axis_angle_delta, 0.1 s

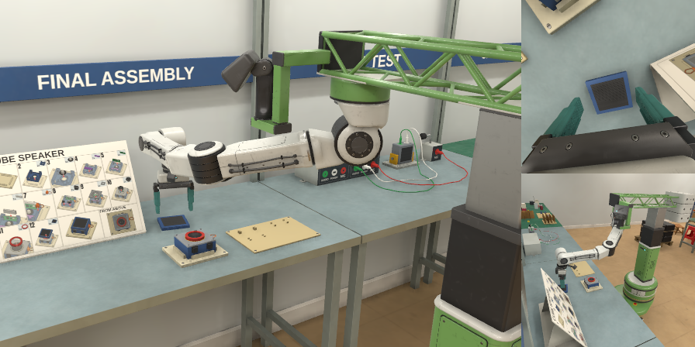R 897 216 64, -1 0 -100, 32 95 0, 94. Base. Camera -604 937 732, 78 -55 -31, -57 -82 3

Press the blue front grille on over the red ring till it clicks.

position: 1.2 -0.1 -1.8; rotation: 0.06 -0.09 0.99 3.3
base: 0.0 0.0 0.0
